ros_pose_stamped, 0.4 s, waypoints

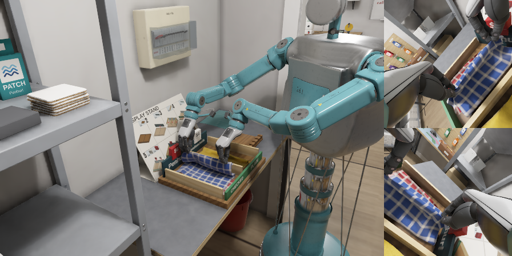R 571 -196 124, 0 0 -100, 82 57 0, 0, tips 16 41 124, 21 53 126, 5 47 125. L 466 -52 123, 0 0 -100, -92 -40 0, 0, tips 14 -39 125, 22 -51 126, 4 -48 125. Base. Camera 935 852 742, -32 -85 -42, -93 37 -4
right_pose: {position: {x: 0.5708, y: -0.1956, z: 0.1239}, orientation: {x: -0.462, y: -0.887, z: 0.000, w: 0.001}}
right_gripper: {position: 0.0000}
right_thumb: {thumb_x: 0.0161, thumb_y: 0.0412, thumb_z: 0.1241}
right_index: {index_x: 0.0212, index_y: 0.0533, index_z: 0.1259}
right_middle: {middle_x: 0.0046, middle_y: 0.0469, middle_z: 0.1250}
left_pose: {position: {x: 0.4657, y: -0.0523, z: 0.1235}, orientation: {x: -0.837, y: 0.547, z: 0.003, w: 0.000}}
left_gripper: {position: 0.0000}
left_thumb: {thumb_x: 0.0141, thumb_y: -0.0386, thumb_z: 0.1254}
left_index: {index_x: 0.0218, index_y: -0.0508, index_z: 0.1258}
left_middle: {middle_x: 0.0041, middle_y: -0.0479, middle_z: 0.1255}
base: {forward: 0.0000, left: 0.0000, turn_left: 0.000}

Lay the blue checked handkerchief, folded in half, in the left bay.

right_pose: {position: {x: 0.5851, y: -0.1887, z: 0.1012}, orientation: {x: -0.464, y: -0.886, z: 0.002, w: -0.001}}
right_thumb: {thumb_x: 0.0160, thumb_y: 0.0473, thumb_z: 0.1226}
right_index: {index_x: 0.0204, index_y: 0.0487, index_z: 0.1242}
right_middle: {middle_x: 0.0047, middle_y: 0.0459, middle_z: 0.1245}
left_pose: {position: {x: 0.4775, y: -0.0427, z: 0.1000}, orientation: {x: -0.842, y: 0.540, z: 0.003, w: 0.002}}
left_thumb: {thumb_x: 0.0154, thumb_y: -0.0497, thumb_z: 0.1220}
left_index: {index_x: 0.0207, index_y: -0.0444, index_z: 0.1235}
left_middle: {middle_x: 0.0044, middle_y: -0.0457, middle_z: 0.1245}
base: {forward: -0.0001, left: -0.0004, turn_left: 0.001}
